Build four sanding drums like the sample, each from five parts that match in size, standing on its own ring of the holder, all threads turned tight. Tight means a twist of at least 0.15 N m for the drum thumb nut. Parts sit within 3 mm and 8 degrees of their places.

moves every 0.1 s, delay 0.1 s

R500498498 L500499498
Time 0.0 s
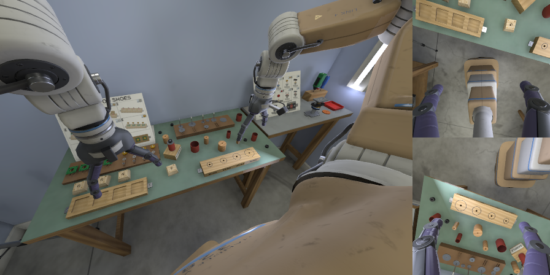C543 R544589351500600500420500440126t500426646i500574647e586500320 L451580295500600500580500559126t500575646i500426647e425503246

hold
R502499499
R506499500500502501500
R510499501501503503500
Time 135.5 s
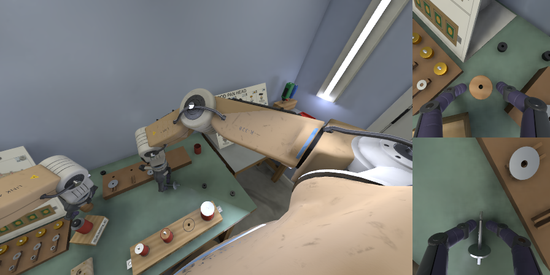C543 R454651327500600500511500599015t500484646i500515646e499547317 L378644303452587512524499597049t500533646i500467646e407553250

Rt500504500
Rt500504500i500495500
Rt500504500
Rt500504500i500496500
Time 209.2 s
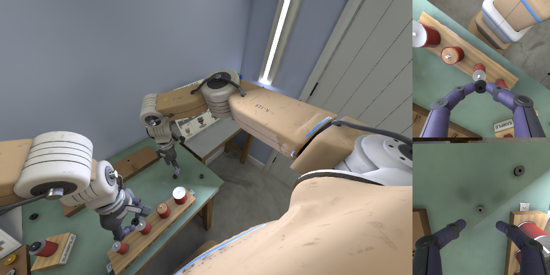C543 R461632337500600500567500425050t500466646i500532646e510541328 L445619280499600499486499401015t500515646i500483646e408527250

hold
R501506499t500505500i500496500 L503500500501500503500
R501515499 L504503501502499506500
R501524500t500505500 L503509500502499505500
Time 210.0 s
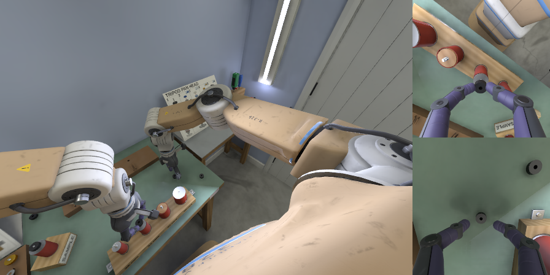C543 R461644338500600499567499426039t500473646i500528647e507550325 L446625281493600501486500401015t500515646i500483646e413530253

R501508498t500507498i500490497 L501506499
R502503498t500500501i500499500
R501500499t500498501
hold
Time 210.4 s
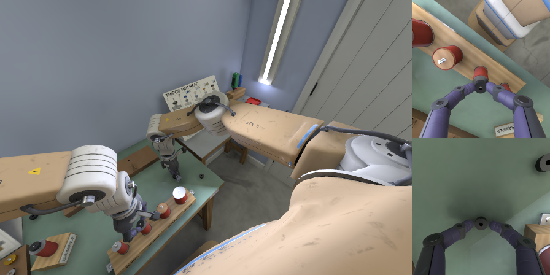C543 R461650338500600500567500426025t500479645i500520645e506553324 L446628281493600501487500401015t500515646i500483646e413532253

hold
Rt500506500i500496501
Rt500506500i500495500
Rt500506500
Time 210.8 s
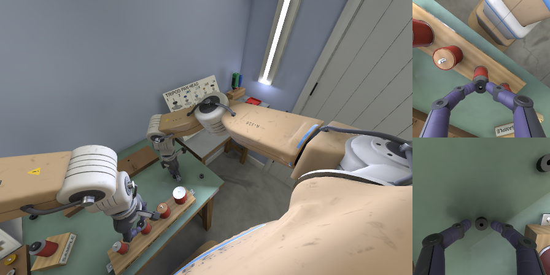C543 R461650338500600500567500426031t500476646i500523647e506553324 L446628281493600501487500401015t500515646i500483646e413532253

Rt500506500i500494500 L500499498
Rt500506500i500495500
Rt500506500i500495500
Rt500503499i500496499
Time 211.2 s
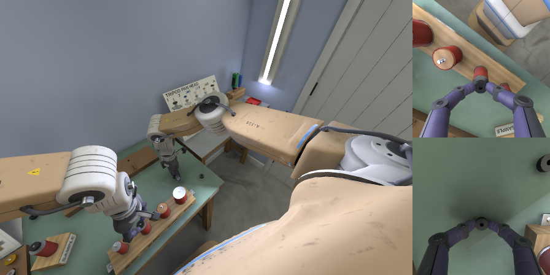C543 R461650338500600500567500426018t500484647i500518647e506553324 L446628281493600501487500401015t500515646i500483646e413532253

Rt500505497i500491496
Rt500508496i500486494
Ri500486494
R501497498t500510496 L500498499500504500500
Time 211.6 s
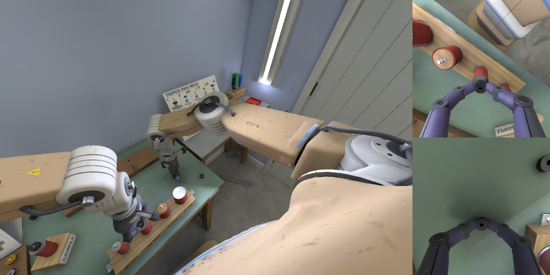C543 R461650338500600500567500426016t500484646i500517646e506553324 L446628281493600501487500401015t500515646i500483646e413532253

R502488497501498500500 L500498499500523500500
R503478496501493500500 L500499498500543500500
R505474491500480500500 L499499497500552500500e496488496
R506473485499466500500 L499498498500554500500
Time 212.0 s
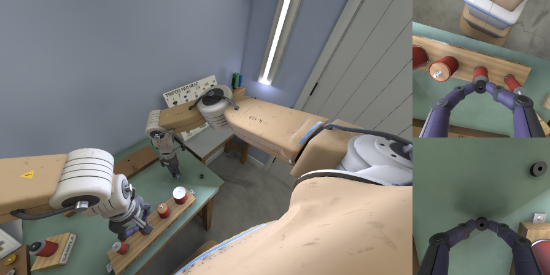C543 R461644337500600501573501432015t500485646i500517646e508550326 L446628281494600504446500416015t500515646i500483646e413531253

R508471482499456500500 L499498498500556500500
R509470480500452500500 L499499498500555500500e496491496
R509473480500452499500 L499499499500555500500
R509476480500451499500 L499498499500556500500
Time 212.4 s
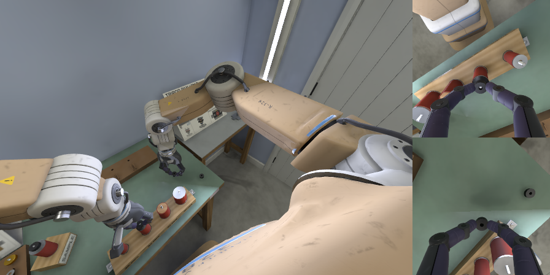C543 R464632330499600501600501492015t500485646i500517646e512537329 L445628281499600507401500484015t500515646i500483646e411526251

R508481480499451499500 L499499499500555500500e499491497
R509485480499451499500 L499499500500555500500
R509488480500452500500 L500498500500555500500
R509490480500451500500 L499499500500556500500
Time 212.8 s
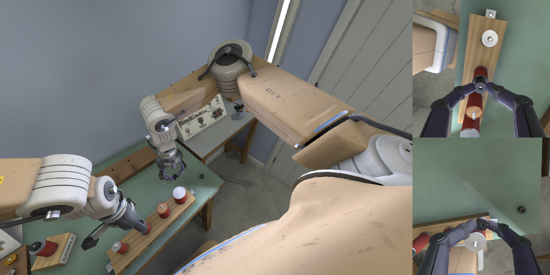C543 R468625322500600500579500561015t500485646i500517646e514527329 L445628281505600506421501562015t500515646i500483646e411522250

R508492480499451500500e498483493 L500499500500556500500e503499501
R508494480499453499500 L500498500500554500500e501504502
R508496481500456499500 L500499500500555500500e502506503
R507498483500461500500 L500499500500555500500e503505503
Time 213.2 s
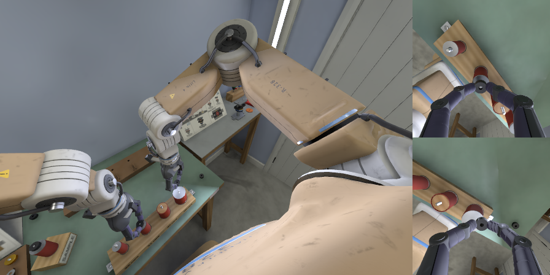C543 R471623314500600500527500596015t500485646i500517646e513519326 L445628282508600500483501599015t500515646i500483646e412521250

R506499488499471500500 L501499500501555500500e505506504
R504498492499481500500 L501499500501556500500e505506504
R502499495500491500500 L501499500500556500500e508506505
L502499499500554500500e508506505
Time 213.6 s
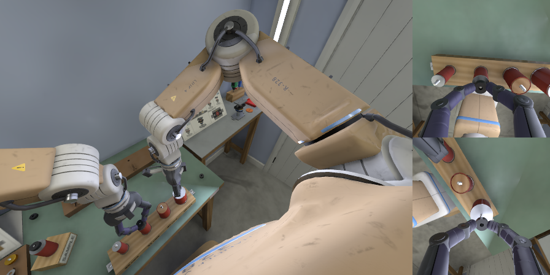C543 R473622309500600500479500598015t500485646i500517646e513516325 L445628282505600494570500571015t500515646i500483646e414523252

L502499499501554500500e507505504
L501499499500551500500e507505504
L501498499500533500500
hold
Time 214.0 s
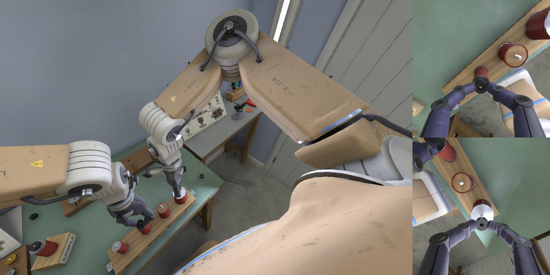C543 R473622309500600500479500598015t500485646i500517646e512516324 L446628282500600492600500504015t500515646i500483646e417525253

hold
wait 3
R500498500
R500499500500499500500
R500499499
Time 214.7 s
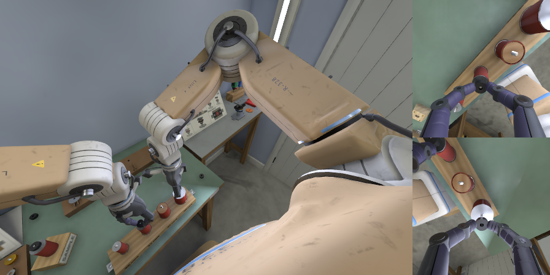C543 R473622309500600500479500598015t500485646i500517646e513516324 L446628282500600492600500500015t500515646i500483646e417525253

R500499498500500500500
hold
Lt500494498i500511496
R501501499500500502500 Lt500498499i500504499
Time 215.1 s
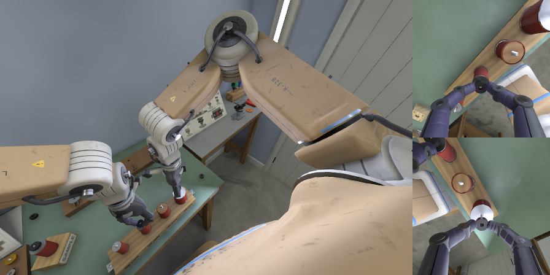C543 R473623309500600500479500598015t500485646i500517646e512517324 L446628282500600492600500500015t500515646i500483646e417525253

R501503499500500504500 L500499499500496500500t500501500i500499500
R501505499500500504500 L500499499501478501500t500503500i500497500
R501506500 L500499498502459501500t500504500i500495500
R500506499 L500499498502450500500
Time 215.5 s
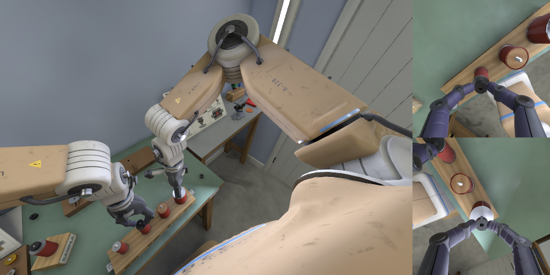C543 R473625309496600499479500598015t500485646i500517646e514518326 L446628282501600493597501523020t500518646i500481647e416526253

R499505498 L499499498501447500500
R500504498 L499499497501447501500t500502500i500500499
R501504499 L500498497501446502500i500501500
L501498498501446502500
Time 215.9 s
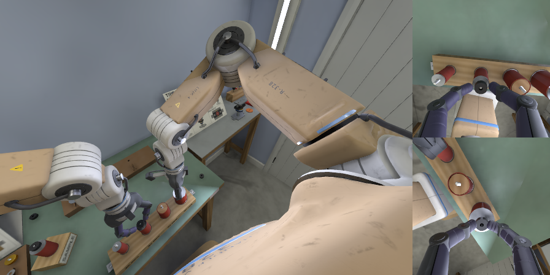C543 R473627309496600499479500598015t500485646i500517646e513520326 L445628282504600498551500586026t500521646i500478646e409531251

L501499498501447501500
L501499498500446501500e499507500
L501499498500447502500e504500502
L501499498500446502500i500499500e505496502
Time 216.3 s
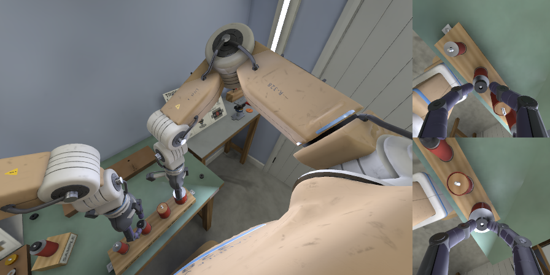C543 R473628309496600499479500598015t500485646i500517646e513521326 L445628282502600500473500596026t500522646i500479647e407536251

L501498498499446501500
L501498499499447501500e503500502
R500499499 L500499499500447501500e505496502
L501498499500447500500
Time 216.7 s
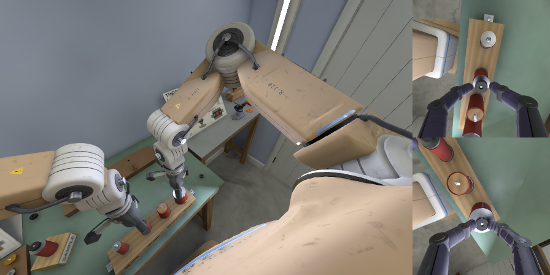C543 R473628309496600499479500598015t500485646i500517646e513521326 L445628281500600500417500556027t500522646i500478647e408534251

L500498499500447500500e499502500
L500499499500446500500e499499500
L501499499500447500500e500496500
L501498499500447500500
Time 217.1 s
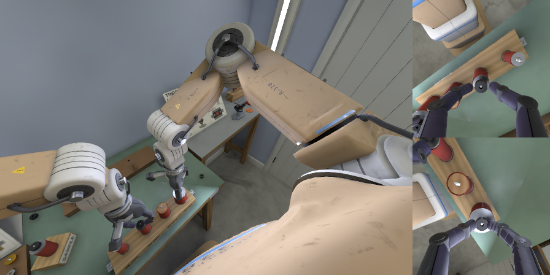C543 R473628309496600499479500598015t500485646i500517646e513521326 L446628282500600500405500469027t500522646i500478647e409534252

L500498498500446500500e500500500
L500499499501447500500
L500499499501447500500e501498500
L500499499500446500500
